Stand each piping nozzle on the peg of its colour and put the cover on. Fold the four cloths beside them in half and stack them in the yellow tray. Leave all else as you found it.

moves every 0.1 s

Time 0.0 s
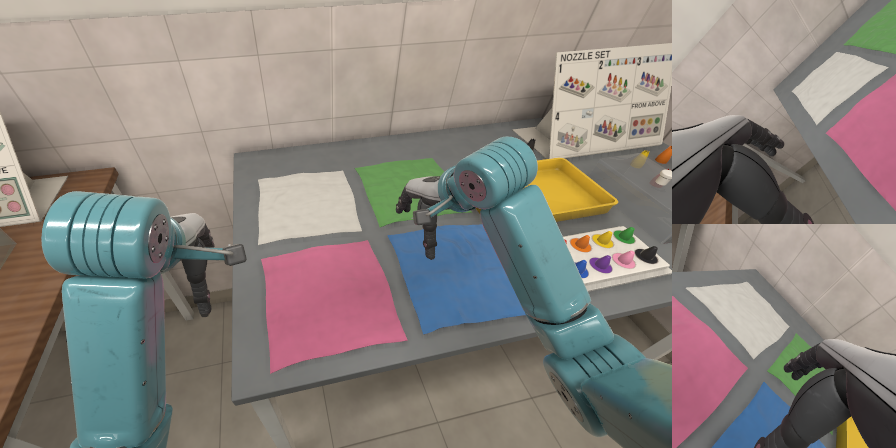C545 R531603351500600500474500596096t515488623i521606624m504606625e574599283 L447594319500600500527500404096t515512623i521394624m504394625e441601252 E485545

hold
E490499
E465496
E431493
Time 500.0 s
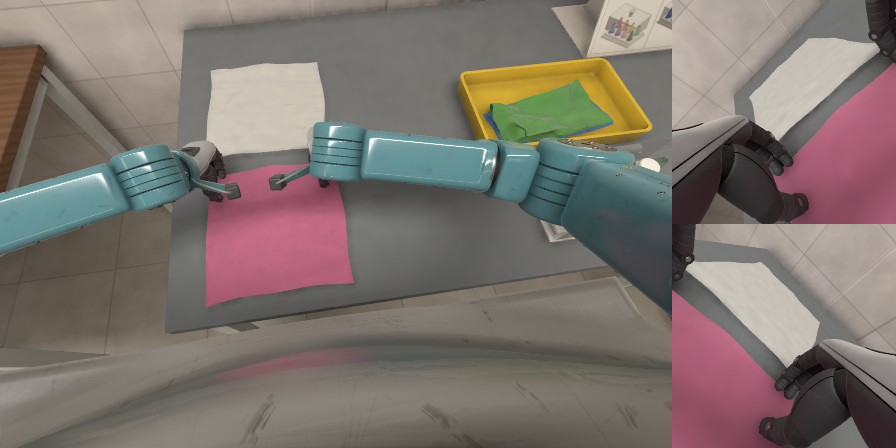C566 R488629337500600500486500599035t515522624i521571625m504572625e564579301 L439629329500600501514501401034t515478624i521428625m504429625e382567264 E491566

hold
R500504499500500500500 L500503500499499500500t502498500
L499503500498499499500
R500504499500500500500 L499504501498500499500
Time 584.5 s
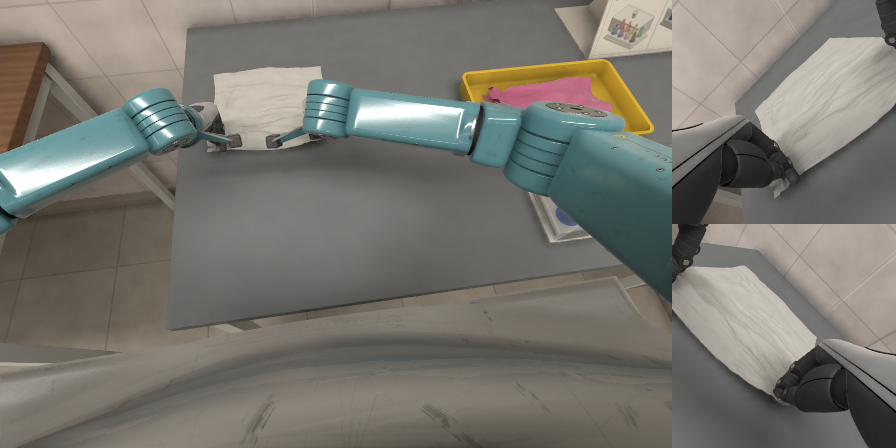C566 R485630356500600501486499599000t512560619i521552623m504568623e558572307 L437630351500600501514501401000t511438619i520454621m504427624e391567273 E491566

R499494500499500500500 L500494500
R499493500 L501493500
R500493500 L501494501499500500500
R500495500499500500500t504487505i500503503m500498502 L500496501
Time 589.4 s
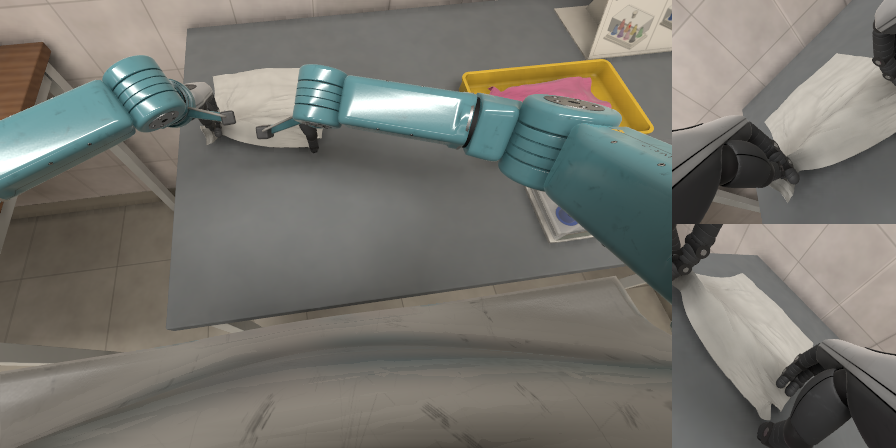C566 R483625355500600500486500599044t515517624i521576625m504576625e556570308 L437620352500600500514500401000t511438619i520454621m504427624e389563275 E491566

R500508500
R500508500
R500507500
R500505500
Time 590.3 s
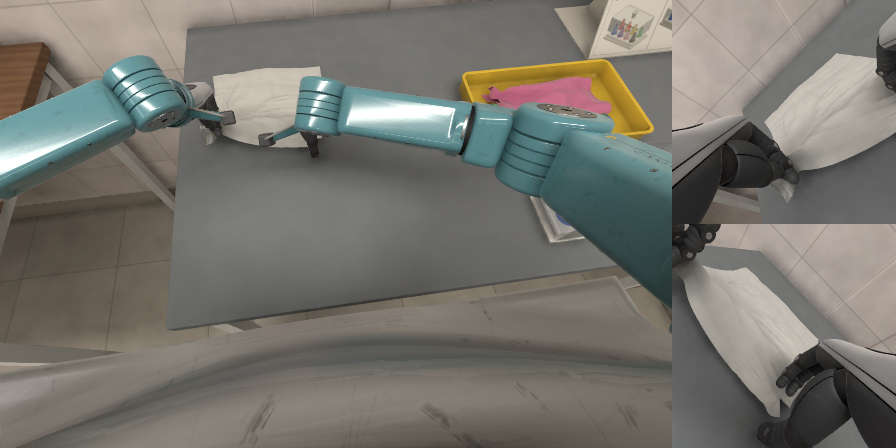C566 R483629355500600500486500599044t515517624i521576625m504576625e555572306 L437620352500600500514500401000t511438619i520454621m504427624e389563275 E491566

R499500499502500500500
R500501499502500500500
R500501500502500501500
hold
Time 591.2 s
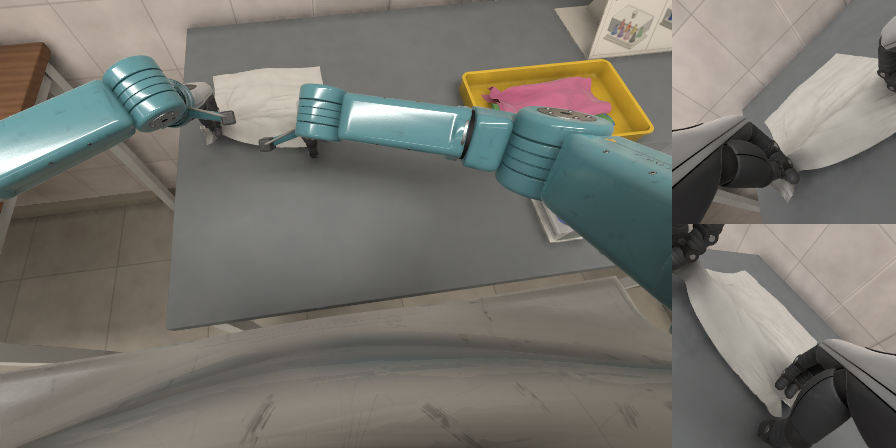C566 R483629355500600503486496599037t515520624i521572625m504572625e556573306 L437620352500600500514500401000t511438619i520454621m504427624e389563275 E491566

Rt500504500i500495500m500495500
Rt500504500m500495500
Rt500504500i500495500m500495500
Rt500504500i500495500m500495500
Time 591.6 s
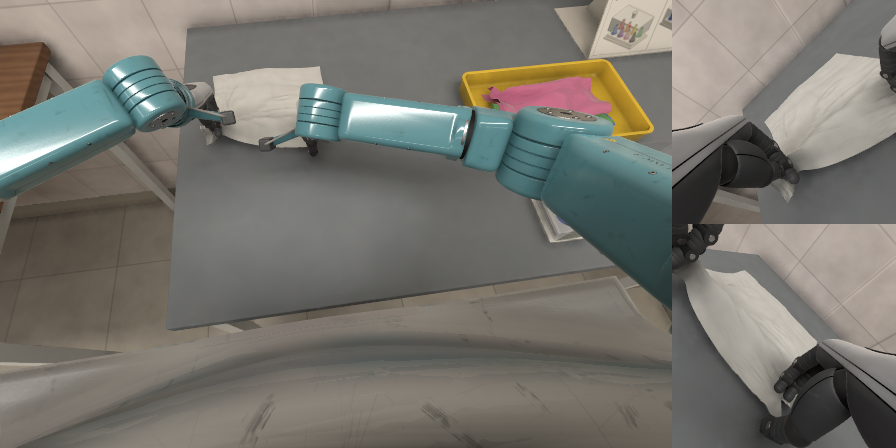C566 R483629355500600503486497599029t515523624i521567625m504567625e556573306 L437620352500600500514500401000t511438619i520454621m504427624e389563275 E491566

Rt500505500i500495500m500495500
Rt500505500i500495500m500495500
Rt500505500i500495500m500495500
Rt500505500i500495500m500495500
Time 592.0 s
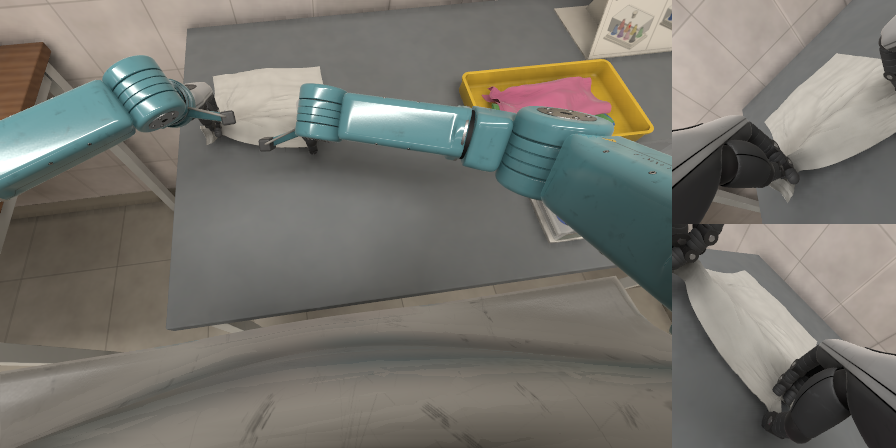C566 R483629355500600503486496599018t515528625i521561625m504561625e556573306 L437620352500600500514500401000t511438619i520454621m504427624e389563275 E491566

Rt500505500i500495500m500495500
Rt500505500i500495500m500495500
Rt500506500i500495500m500495500
Rt500506500i500494500m500495500
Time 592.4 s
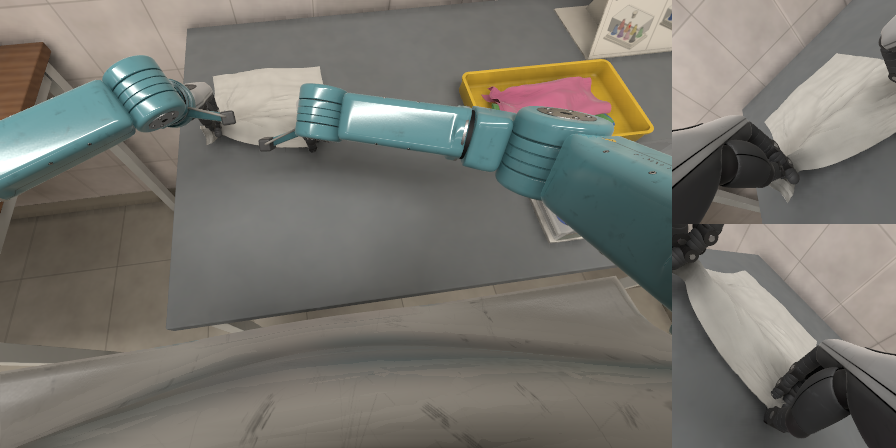C566 R483629355500600503486496599006t515534625i521555626m504554626e556573306 L437620352500600500514500401000t511438619i520454621m504427624e389563275 E491566

Rt500506500i500494500m500495500
Rt500506500i500494499m500495500
Rt500507499i500495498m500495499
Rt500508499
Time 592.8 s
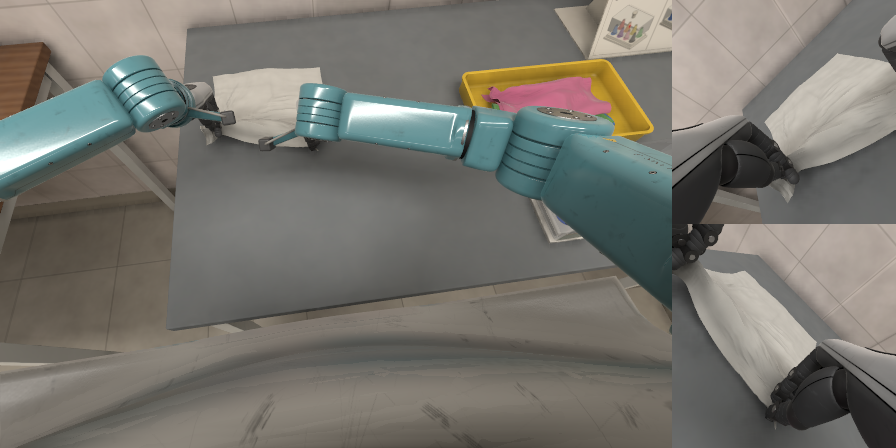C566 R482629355500600504486496599000t515538625i521549625m504549626e556573306 L437620352500600500514500401000t511438619i520454621m504427624e389563275 E491566

Rt500509499m500497499
hold
Rt501508497m500498499
Rt502519492i498490496m500494497
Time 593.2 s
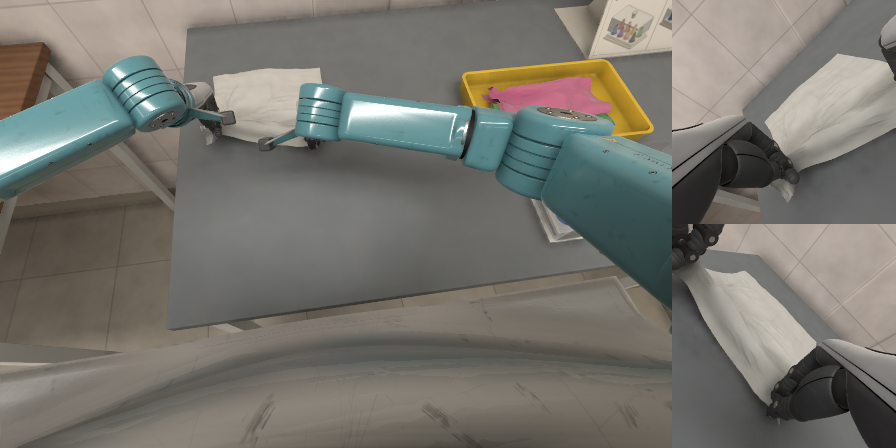C566 R482629355500600503486497599000t515541626i522550625m504548626e556573306 L437619352500600500514500401000t511438619i520454621m504427624e389563275 E491566

Rt503530487i497481492m501491495
Rt504532486i497479490m501490494
hold
hold
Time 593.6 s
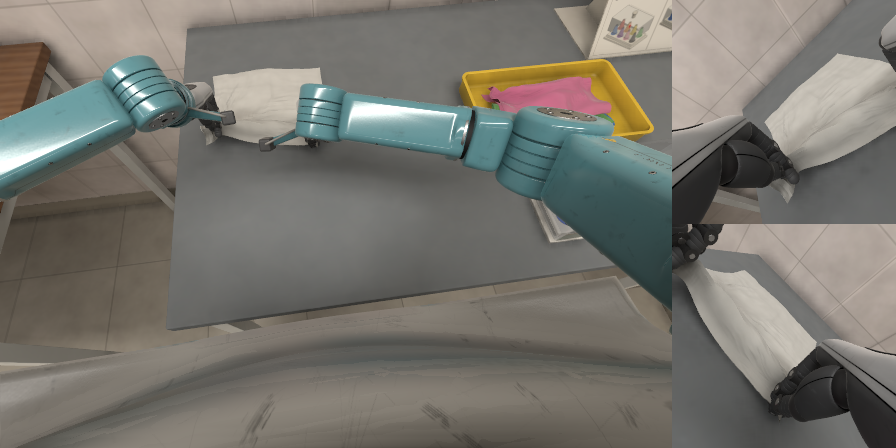C566 R483629355500600504486496599000t515545625i522550626m505545624e556573306 L437620352500600500514500401000t511438619i520454621m504427624e389563275 E491566

hold
Rt504529486
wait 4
R500498501
R500496501
R500493502
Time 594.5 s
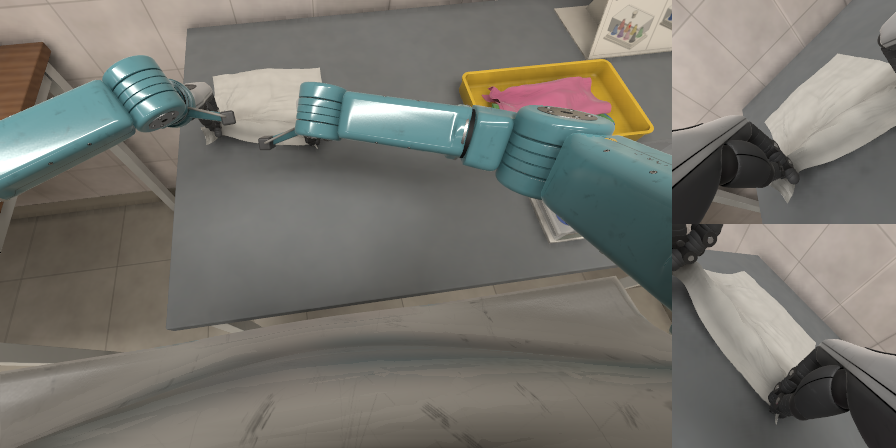C566 R483629356500600504486496599000t515545625i522550626m505545624e556573306 L437620352500600500514500401000t511438619i520454621m504427624e389563275 E491566

R500492502499500499500e500493505
R500491502e500492505
R499491502499500500500
R500491502t501499500i499499500m499503501
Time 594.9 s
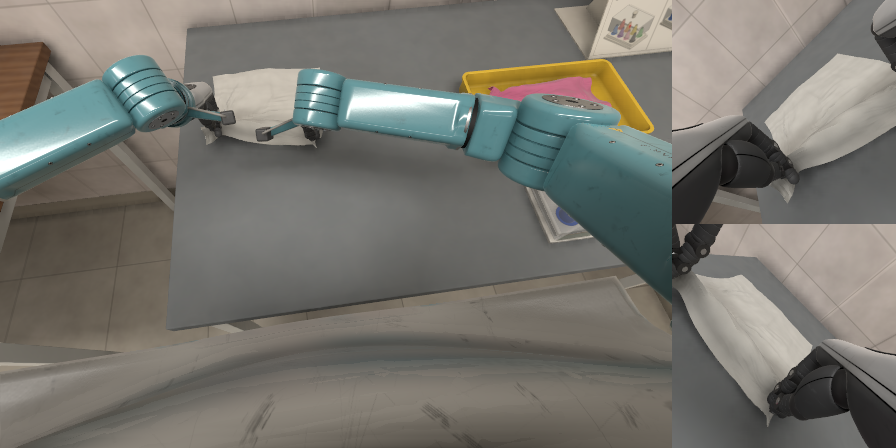C566 R482625356500600502486498599000t515545625i522550626m505545624e556570308 L437619352500600500514500401000t511438619i520454621m504427624e389563275 E491566

R500492502499500500500t501498500i499500500m499505501
R500492502
R499491502499500500500t500500499i500499499
R499492502t500502499i500497499
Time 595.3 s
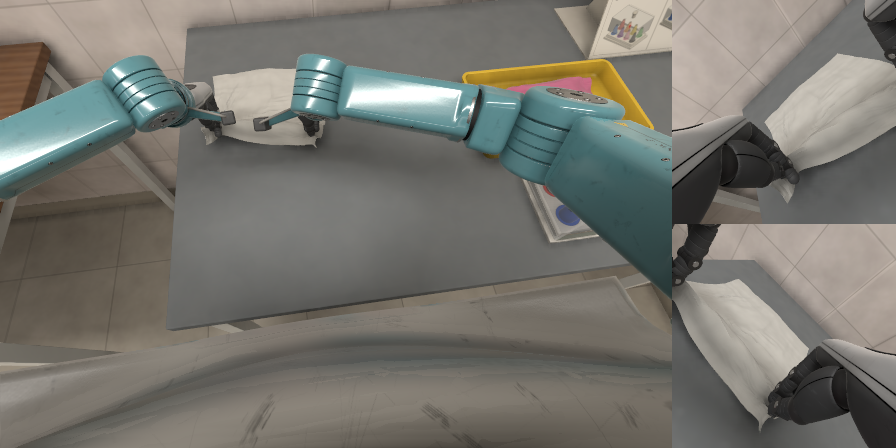C566 R482621357500600501486499599000t515542625i521552626m504550625e556568309 L437620352500600500514500401000t511438619i520454621m504427624e389563275 E491566

R500493502t500502499i500498499
R500495501t501503499
R500497501
hold
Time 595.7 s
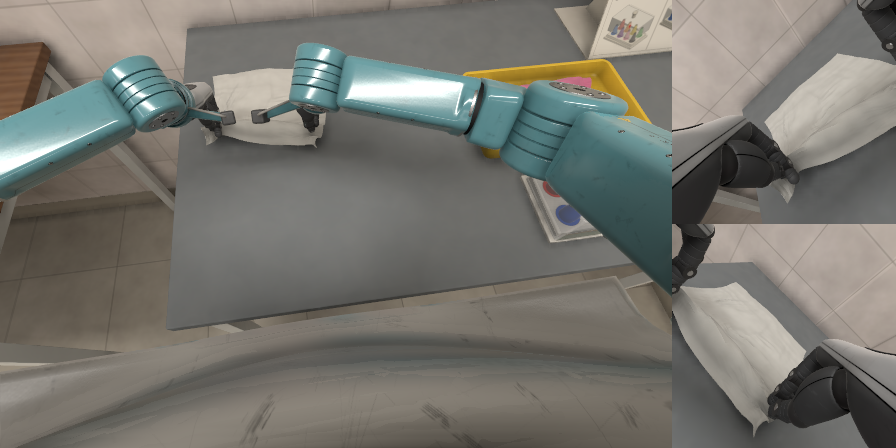C566 R482619358500600501487499599000t514540625i521549625m504550625e556567309 L437620352500600500514500401000t511438619i520454621m504427624e389563275 E491566

R500499500m500499500
Ri501501500
R500500500499500500500
Rt501503499i501502501
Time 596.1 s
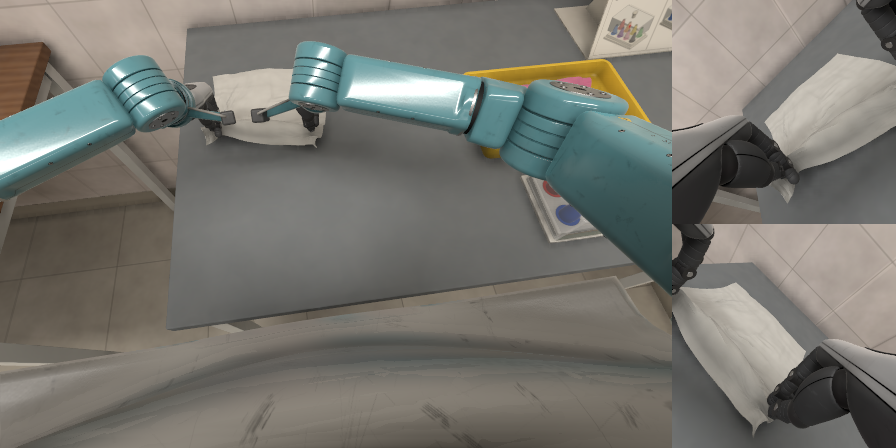C566 R482619358500600500486500599000t514540625i522549625m504550626e556567309 L437619352500600500514500401000t511438619i520454621m504427624e389563275 E491566

Rt501502499m500501500
hold
Rt501503499m500500499
Rt501504499i499499499
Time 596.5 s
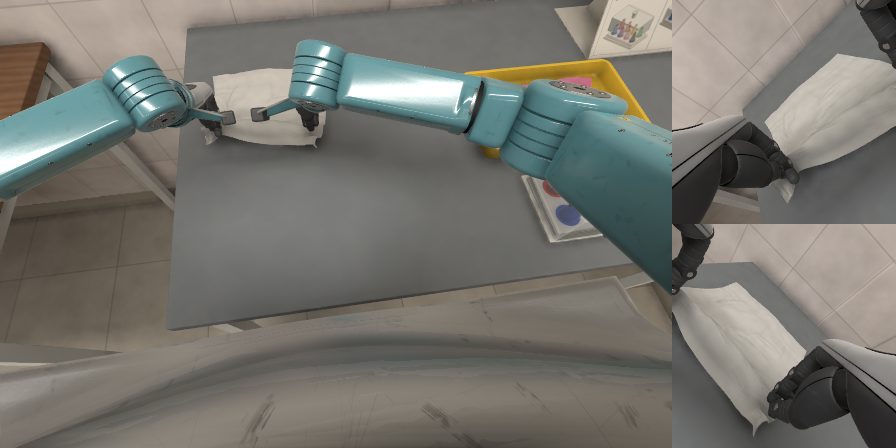C566 R482619358500600500486500599000t514541624i522551626m504550625e555567309 L437619352500600500514500401000t511438619i520454621m504427624e389563275 E491566

Rt501504499i499498499
Rm500499500
hold
Rt501504499i500501500
Rt501503499
hold
Ri501502500
hold
hold
Rt501503499
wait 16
R500501501
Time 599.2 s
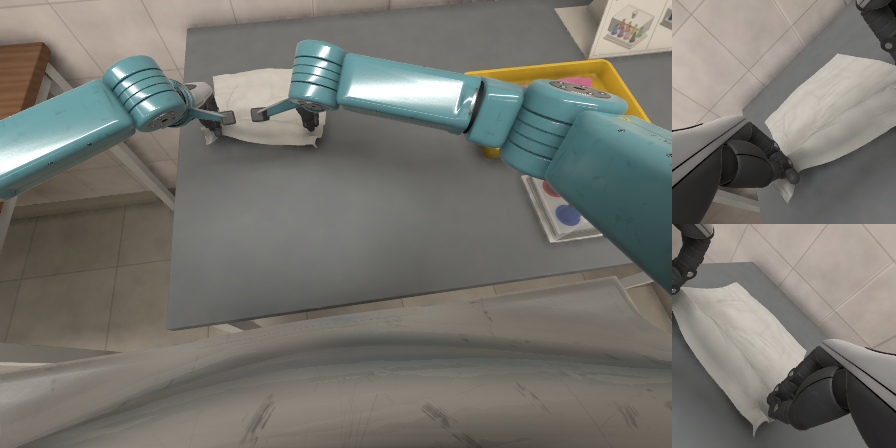C566 R482619358500600500486500599000t514541624i522549625m504550625e555567309 L437620352500600500514500401000t511438619i520454621m504427624e389563275 E491566

R499503502t500498500i501507502m500504501
R498505502501500500500t500485501i502519503m500511501
R498505503t500474500i502528502m500527501
R499505503t501474500i501528500m500522500
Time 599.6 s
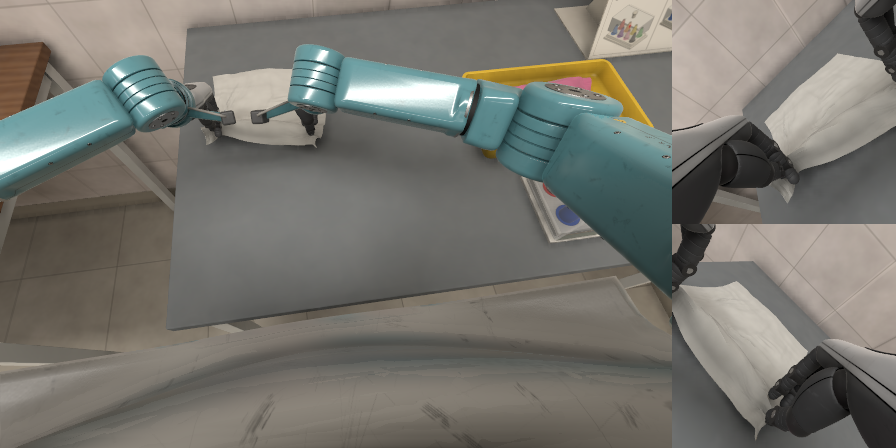C566 R482620359500600501486499599019t514529625i523563629m504561626e554568309 L437620352500600500514500401000t511438619i520454621m504427624e389563275 E491566

R499505503t501483499i499519498m501516499
Rt501493499i498509497m500509499
R499502501
Ri499500499
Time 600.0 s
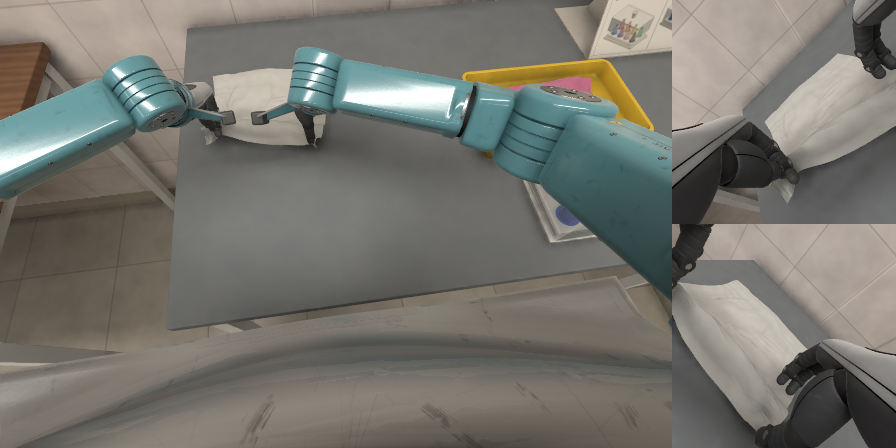C566 R481622360500600501486499599052t515513624i522581626m504579625e554568309 L437620352500600500514500401000t511438619i520454621m504427624e389563275 E491566

Rm500501500
Rt501501500i499499500
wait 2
R500503500
R499506500
